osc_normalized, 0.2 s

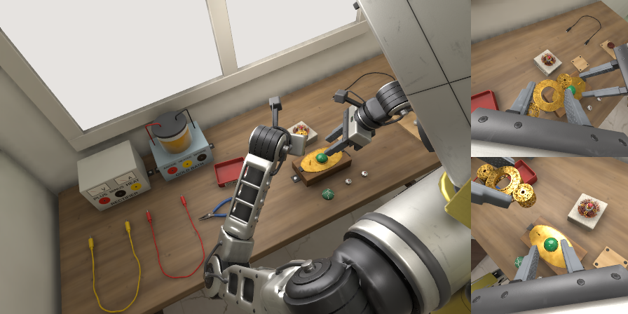R 387 -93 102, 40 43 -81, 72 -69 -1, 40. L 430 9 154, 43 -55 -72, -79 -61 0, 51. Base. Camera 4 308 737, 61 -20 -77, -49 -86 -16

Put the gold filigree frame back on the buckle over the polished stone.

[-0.131, -0.144, 0.044, -0.181, 0.201, -0.047, 0.38, -0.038, -0.118, -0.048, 0.000, 0.000, -0.033, 0.26, 0.000, 0.000, 0.000]
